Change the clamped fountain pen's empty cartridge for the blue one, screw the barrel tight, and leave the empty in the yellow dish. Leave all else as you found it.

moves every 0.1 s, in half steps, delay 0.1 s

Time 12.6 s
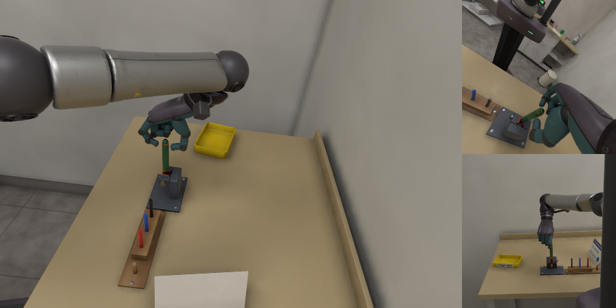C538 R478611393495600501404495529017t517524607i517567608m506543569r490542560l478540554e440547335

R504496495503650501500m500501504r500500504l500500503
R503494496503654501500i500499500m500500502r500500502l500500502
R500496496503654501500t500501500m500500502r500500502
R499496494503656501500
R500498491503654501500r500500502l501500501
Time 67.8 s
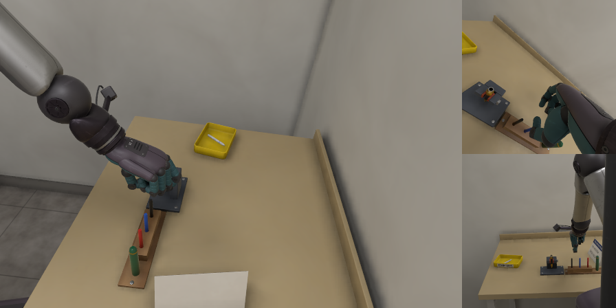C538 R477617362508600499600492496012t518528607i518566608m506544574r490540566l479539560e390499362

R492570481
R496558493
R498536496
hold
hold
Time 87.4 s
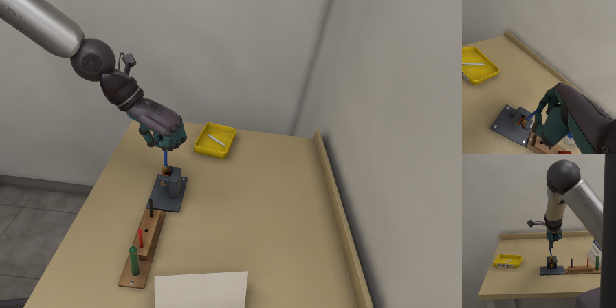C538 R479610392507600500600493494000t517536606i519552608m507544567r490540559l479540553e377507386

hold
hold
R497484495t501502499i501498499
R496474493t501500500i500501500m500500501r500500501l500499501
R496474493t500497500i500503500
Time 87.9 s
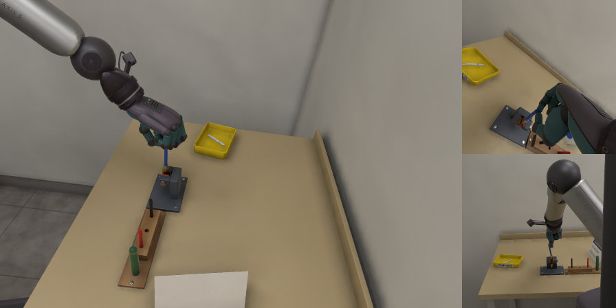C538 R480610392508600500600492494000t517537606i519551608m507544564r490541557l478541552e377507385

Rt500494501i499505500
Rt499490501i498513500m500500503r500500502l500500502
Rt500495500m500500506l500500503
Rm500500506r500501504l501499503
Rm500500506r500500504l500500502
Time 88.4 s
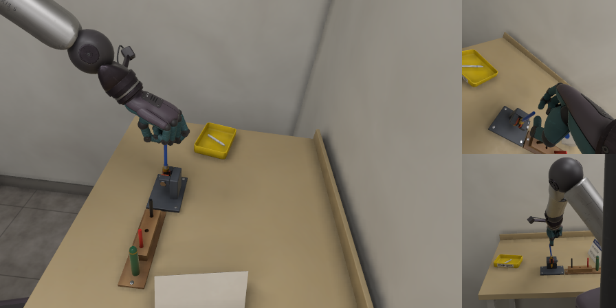C538 R479607391508600500600492494009t517529607i518562608m507543567r490541559l478540554e376506384

Rl500500502
Rm500500503l500500502
Rr500500502
Rl501500502
Rr500500502
hold
Rr500499501l500499501
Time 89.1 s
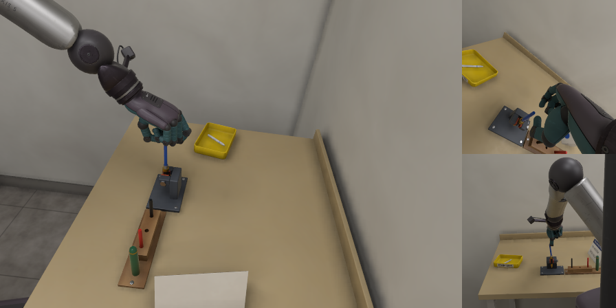C538 R479607391508600500600492494010t517529606i517565608m507543574r490541566l479539559e376506384

hold
R497490499501500493500
R493474499504500482500
R488464502508500469500
R486462503513498457500
R486470503513498459500
R491482500508498473500
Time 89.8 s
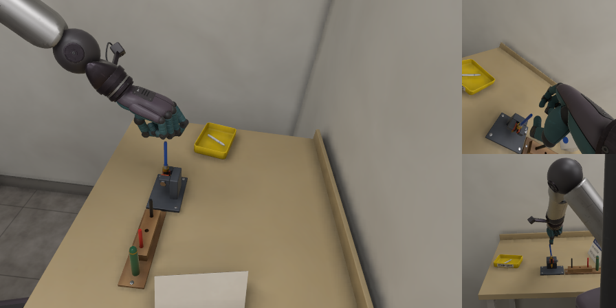C538 R479602392522597504597478494010t517529606i517565608m507543574r490540566l478539560e369505386

hold
hold
R499498498
hold
hold
Rt513506503i499507504m499502504r500500501
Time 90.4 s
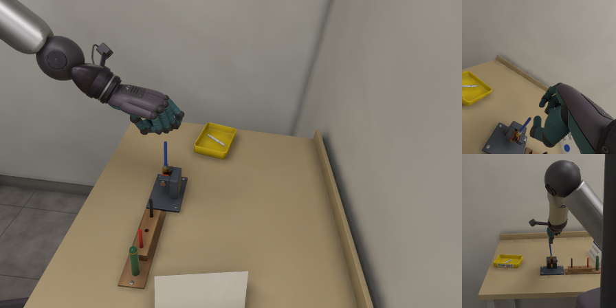C538 R478600392533594507594467494010t517529606i517565608m507543574r490540566l478539560e365506387

Rt535522500i498530511m498511532r499500517l501499504
Rt546540489i504563500m496554551r496527549l497508529
Rt536553475i509567486m498598530r492579547l488543544
Rt509555467i509542484m500598496r493599517l477576526
Rt490539475i507516489r496576487l482575498
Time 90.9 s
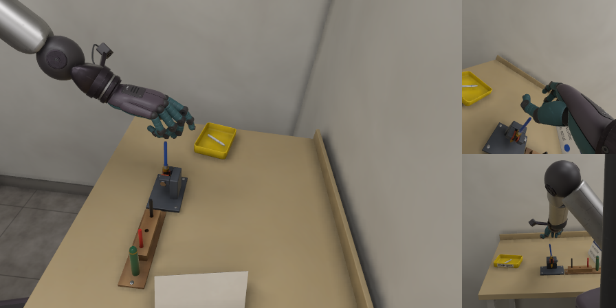C538 R478600393533594507594467494028t565564600i520623612m503592627r487564615l477546589e365506388

Rt494518484i503506495m501512492r500532482l492538489
Rt495502499i498494506m500493505r500509492l499511492
Rt498486509i491464524m499453520r500483510l501495504
Rt488472515i491430528m500412500r504430513l508461512
Rt476460510i495420515m502411468r507404481l517428493
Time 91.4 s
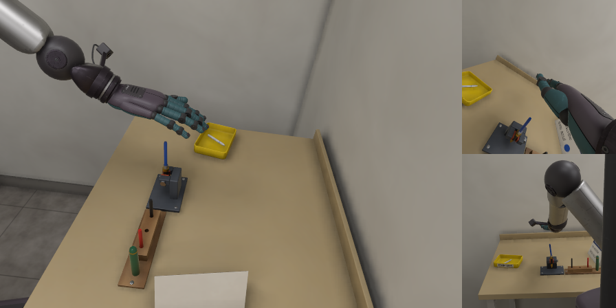C538 R478600392533594507594467494019t559598577i522631610m504635616r483637605l458615593e365506387

Rt467458498i499445503m503442454r507424455l516433468
Rt475470494i500475497r504467452l519465459
Rt486482495
Rt494495496m500499493r500500492l501499491
R498500496t497498498i500497499r500500497l501500495
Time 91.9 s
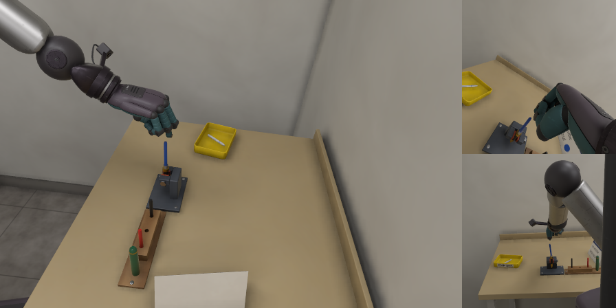C538 R478600392533594507594467494000t525548583i516554626m506544580r490540569l478539565e365506388

R498510496t498498498i501495498m500500496l500500496
R498520496
R498520496
hold
hold
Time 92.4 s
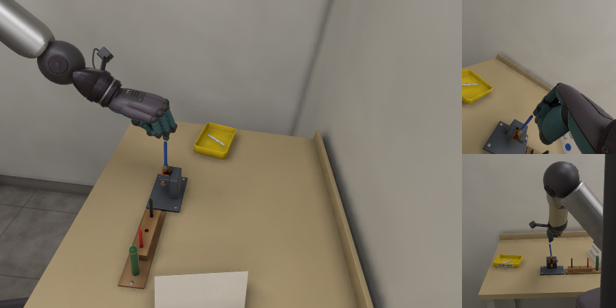C538 R478602392533594507594467494000t522545580i517548624m506544575r490540566l478539559e366507388

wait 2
R497500499
R498504501
R498506501
R500508500
R499508498
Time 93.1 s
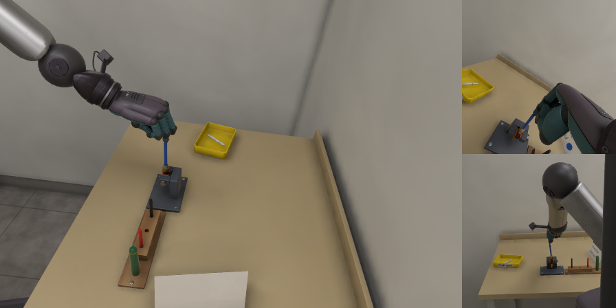C538 R478603393533594507594467494000t521544580i517548624m506544574r490540566l478539559e367508389

R498506496i499505502
R499498498i500500501
R498498496i499503501
Ri500498499
Ri500497499
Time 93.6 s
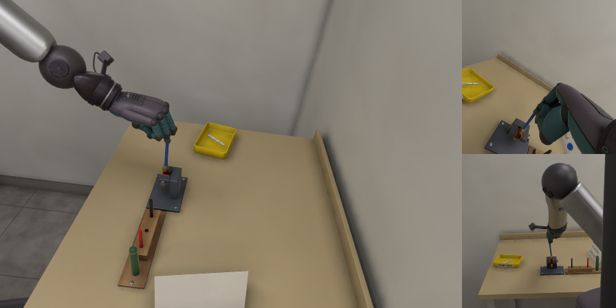C538 R478604393533594507594467494000t521544580i517550625m506544574r490540566l478539559e367508389

Ri500499500
hold
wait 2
R498500496
R499502494
R498502492
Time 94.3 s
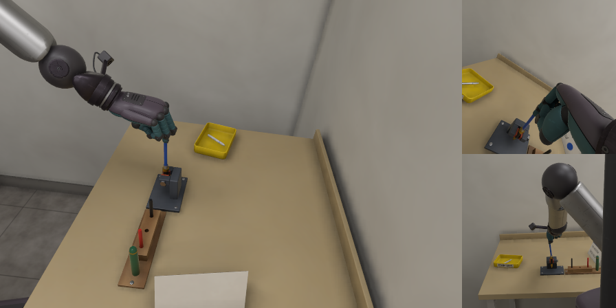C538 R478604393533594507594467494000t521544580i517547624m506544574r490540566l478539559e367508389

R499502489
R497502490
R498502492
hold
Ri500501500
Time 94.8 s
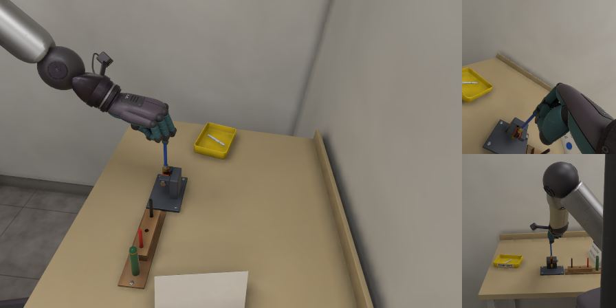C538 R478604391533594508594467494000t521544580i517547624m506544574r490540566l478539559e368508389

hold
Ri499500500
Ri499503501
hold
Ri500499500
